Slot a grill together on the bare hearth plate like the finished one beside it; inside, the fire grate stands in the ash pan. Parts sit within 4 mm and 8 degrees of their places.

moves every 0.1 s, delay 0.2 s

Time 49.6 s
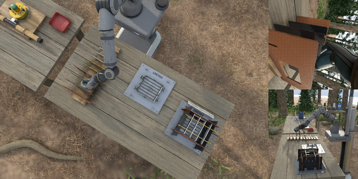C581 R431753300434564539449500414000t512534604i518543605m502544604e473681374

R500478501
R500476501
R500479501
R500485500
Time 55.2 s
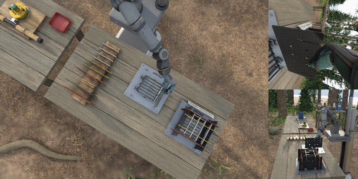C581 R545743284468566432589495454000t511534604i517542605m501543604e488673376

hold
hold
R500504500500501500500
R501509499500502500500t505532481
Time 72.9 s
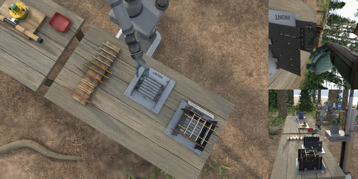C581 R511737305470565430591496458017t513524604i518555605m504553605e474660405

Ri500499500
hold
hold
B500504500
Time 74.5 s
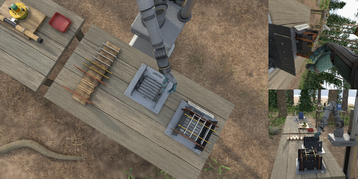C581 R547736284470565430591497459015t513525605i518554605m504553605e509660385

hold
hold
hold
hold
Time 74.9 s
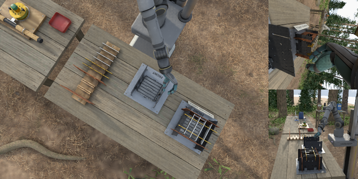C581 R547735284471565430591496458015t513525605i518554605m504553605e509660385

R490499500500504500500
R479499499500508500500
R462498498500515500500
R449498498500520500500
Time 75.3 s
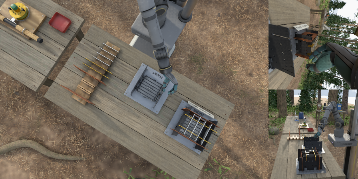C581 R546735284470565430591496458015t513525605i518554605m504553605e510660385

R439498498501523500500
R436498498501524500500
R435498497501525501500
R435497496500526501500
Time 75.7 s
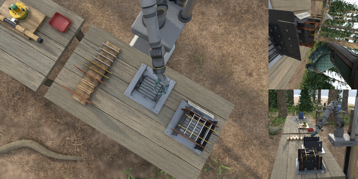C581 R532735283457565437581496441015t513525605i518554605m504553605e514657388

R435497496500526501500
R434496497500526501500
R433497497501526501500
R433497497501525501500
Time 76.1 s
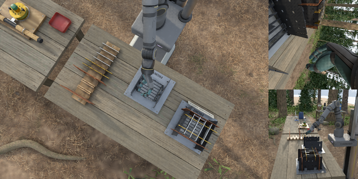C581 R510734283441565452561497421015t513525605i518554605m504553605e521656387

R434498497501525500500e490507484
R434499497501525500500e485509482
R434499497501526501500
R434499497501526501500
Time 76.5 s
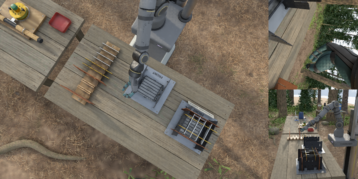C581 R488733282430565472536498407015t513525605i518554605m504553605e520657383

R434498496501526501500
R433498496501525500500
R433498496501525500500
R433498496500525501500
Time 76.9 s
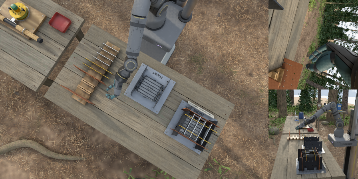C581 R465733282424565494507499400015t513525605i518554605m504553605e514661376

R433498496500525501500
R433498496500525501500
R433500497500525501500
R437504497500524501500
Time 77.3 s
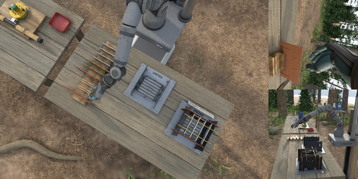C581 R443732281426565516478499402015t513525605i518554605m504553605e506669368

R452514498500518501500
R469525499500512500500
R485531500
R493533500
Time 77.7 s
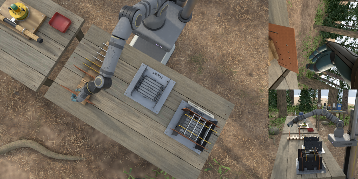C581 R423733281433565536453500412015t513525605i518554605m504553605e498684357

R498532500
R500531500
R500526500
R500518500
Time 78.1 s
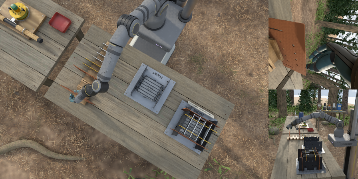C581 R419744281435565539448500414015t513525605i518554605m504553605e496692354

R500510500
hold
hold
hold
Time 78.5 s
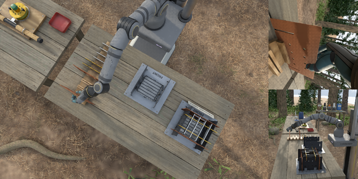C581 R419751281434565539449500414015t513525605i518554605m504553605e496695353

R500501500t500503500i500498500m500498500
R500502499500500501500t500506500i500496500m500496500
Ri500496500
R500501500t500505500i500496500m500496500
Rt500505500i500495500m500496500
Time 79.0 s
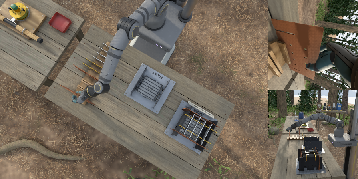C581 R419752281434564539449500414012t513527605i518552605m504552605e496695352

Rt500505500m500496500
Rt500505500i500495500m500496500
Rt500502500i500495500m500495500
Rt501508497i500496498m500498499
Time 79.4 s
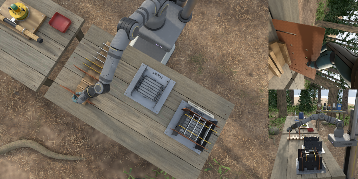C581 R419752281434564539449500414001t513533605i518547605m504547605e496695352

Rt502522490i499488494m500495497
Rt505533481i498482489m501491494
Rt505534479i498479488m501489493
Rm501488493
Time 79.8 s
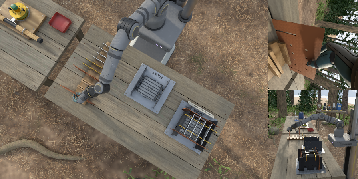C581 R419752281434564539449500414000t513535605i518545605m503546605e496695352

R500499500
R500493500
R500486500i498479488
R500479500
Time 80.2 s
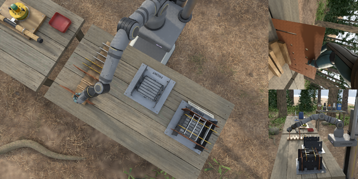C581 R419752281434564539449500414000t513536604i518545605m508545605e496695352

R500475501
R500479501
R501484500
hold
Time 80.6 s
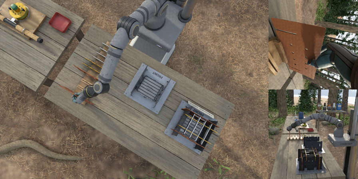C581 R419747281434564539449500414000t514536604i518545605m508545605e496693353

hold
Rm497487493
hold
hold
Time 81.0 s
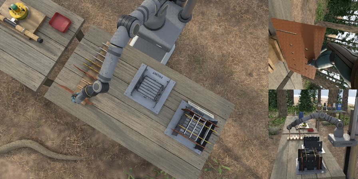C581 R419744281434564539449500414000t514536604i518545605m508545605e496692354

Rt505532480m502489494
Rm503491495
R501499501
Rm499489493
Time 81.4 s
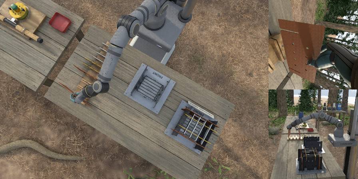C581 R419744280434564539449500414000t514536604i518545605m504545605e496692354

hold
R500498501
hold
hold
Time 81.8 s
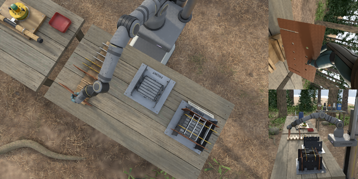C581 R420744281434564539449500414000t514536604i518545605m504545604e496692354

R508491500500499500500
R516483498
R529471495500497499500
R539463493501496499500
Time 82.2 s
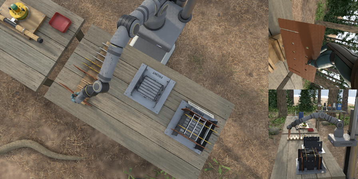C581 R420744281434564539449500414000t514536604i518545605m504545604e497691354

R545456492501495499500
R549454492501495499500
R552455493501496498500
R555459494501496499500
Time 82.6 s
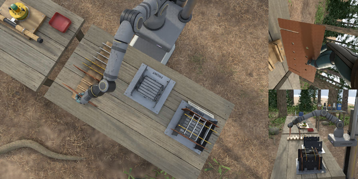C581 R433732278433564536453501412000t514536604i518545605m504545604e503680357

R559468496501497499500
R562476498t503532481m500490495
R566486501501499499500
R567492503
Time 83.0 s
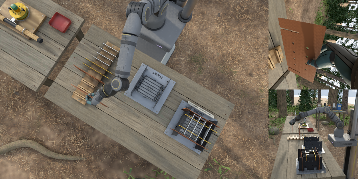C581 R451719276432565534457502410000t514536604i518545605m504545604e510672360

R568496504
R567497504500500500500
R567498504
R567498504
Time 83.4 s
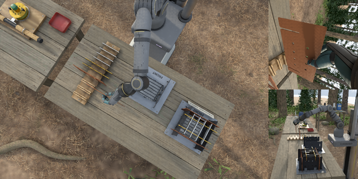C581 R471717276432565534458503409000t514536604i518545605m502545605e516669362

R567498504
R568498504
R567497504t502532481i498478488
R565499505
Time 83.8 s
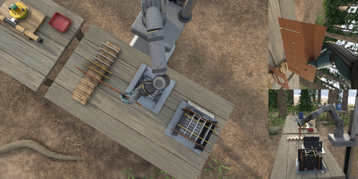C581 R493717277432565533458503409000t514536604i518545605m502545605e523667362

R552505504
R537513503
R519514501i498477487m502489494
R508512501
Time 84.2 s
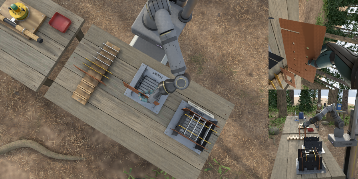C581 R515717278432565534458503409000t513537604i517546605m502545605e529668359

R502507501
hold
hold
hold
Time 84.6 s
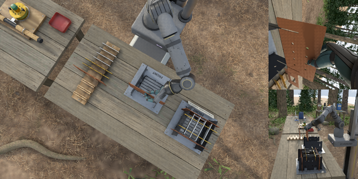C581 R520722279432565534458503409000t514536604i518545605m507545605e531669357

hold
R499498500
hold
R498499499500501501500
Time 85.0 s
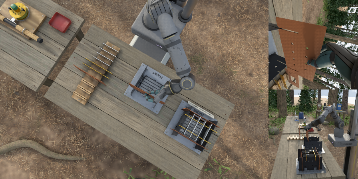C581 R520722279432565534458503409000t514536604i519545605m507545605e531669357

R498501498501501502500i497478488m497488493
R498502498501502502500
R498502498
R498502499
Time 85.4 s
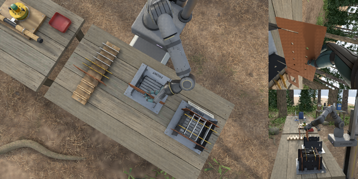C581 R519722278432564534457503410000t514536604i519545605m507545605e531670357

R498503500
R499504500
R499505501
hold
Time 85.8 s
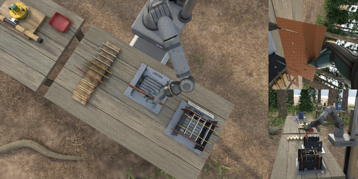C581 R519723278431563536456503410000t514536604i518545605m507545605e531671355

hold
Rm497487492
hold
hold
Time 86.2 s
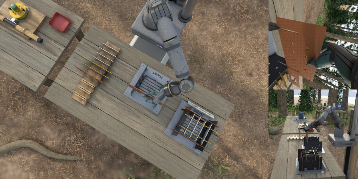C581 R519725278431563536456503410000t514536604i518545605m507545605e531671355

Rt503532481m500489494
hold
R499498500
hold
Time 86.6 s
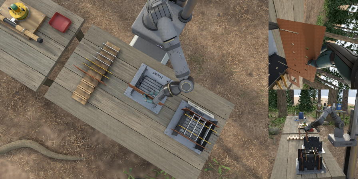C581 R519725278431563536456503410000t513536604i518545605m503545605e531671355

hold
hold
R499510501
R500522501
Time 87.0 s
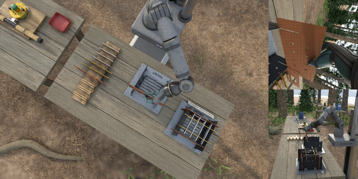C581 R519725278431563536456503410000t513536604i518545605m504545605e531671355

R500530501
R501529500
R500523501500500501500
R500517501
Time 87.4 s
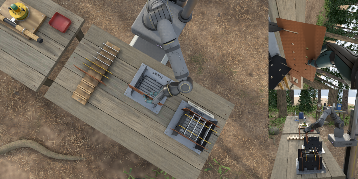C581 R519731278431563536456503410000t513536604i518545605m504545605e531673353

R499512501
R499508500
R499506500
R499505500
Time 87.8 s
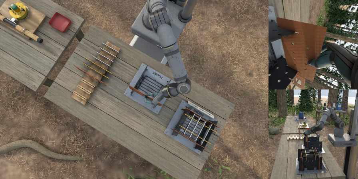C581 R519738278431562536456503410000t513536604i518545605m504545605e531675351

R499504500
hold
hold
hold
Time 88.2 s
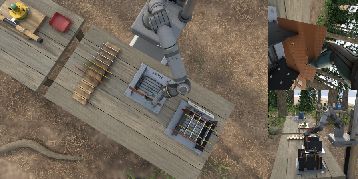C581 R519740278431562536456503410000t513536604i518545605m504545605e531676350

hold
R500506501
R500514502
R500523502499500501500
R500527502498500502500
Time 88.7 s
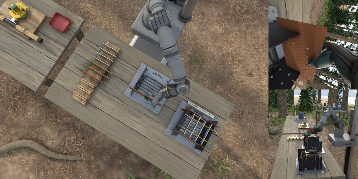C581 R519742278431563536456503410000t513536604i518545605m504545605e531677350

R500526502
R500522502
R500515501
R500509501
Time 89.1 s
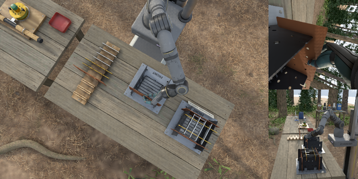C581 R519749278430562535456501410000t513536604i518545605m504545605e532680348

R500504501
hold
hold
Rt503531482m500488493
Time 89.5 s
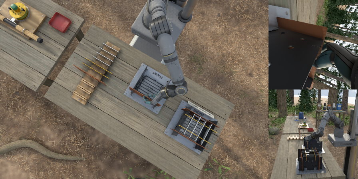C581 R520754278430562535456500410000t513536604i518545605m504545605e532682346

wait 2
R499500501t501517493i499488495m500494497
Rt501500500i500499500m501500500
Rt500499500i500501500m500501500
R499498501t500499500i499502500m500502500
R499490501t500499499i499502499m500502499
R499479501t500498500i500502500m501503500
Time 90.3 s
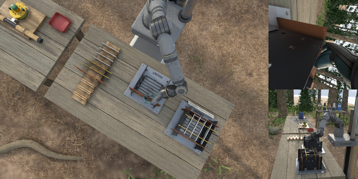C581 R520754278430562535456500410000t514534605i519547606m504547605e532682346

R499467501499500500500t500491500i500508500m501507500
R499460501t499491500i500507500m500506500
R499458500t499493500i499504500m499504500
R499460500
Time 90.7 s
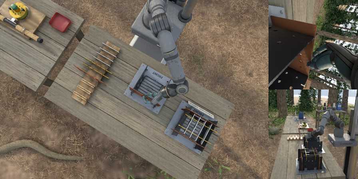C581 R519747278429562534456500410009t513530605i518552606m504551605e532679348

R499472500
Ri500499500
R499494500
R499498500
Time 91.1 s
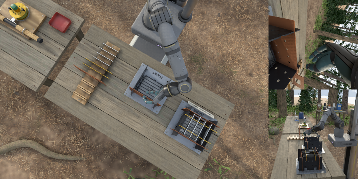C581 R520736278430562534456500410016t513525604i517554606m503554605e532674352

hold
hold
B496497500
B486490500
B474482500
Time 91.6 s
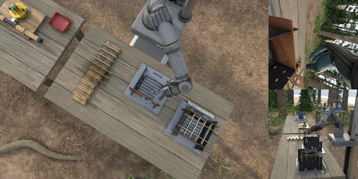C581 R520735278429562534456500410016t512525605i518553605m503554605e532674352

B466477500
B467478500
B477484500
hold
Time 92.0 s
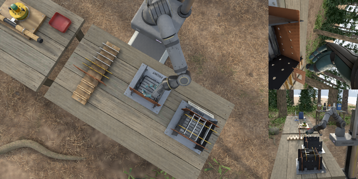C581 R519735289430562534456500410016t512525605i518553605m503554605e531674363

hold
hold
hold
hold
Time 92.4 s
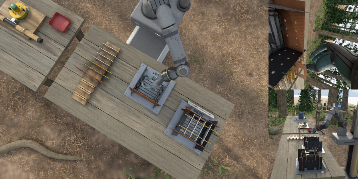C581 R518735296429562534456500410016t512525605i518553605m503554605e530674370

hold
hold
R489500502
R478500504
R460500507500501500500
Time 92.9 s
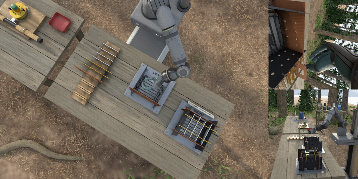C581 R518735296429562534456500410016t512525605i518553605m503554605e530674370

R447500509500502499500
R437500511
R433500512500502499500
R433500512500502499500
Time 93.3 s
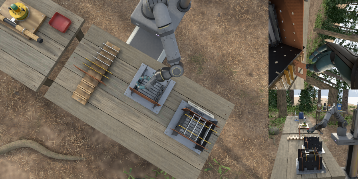C581 R508735298430562535455500411016t512525605i518553605m503554605e527671373

R433501512
R432500512499502499500
R432501512
R432500513499502499500
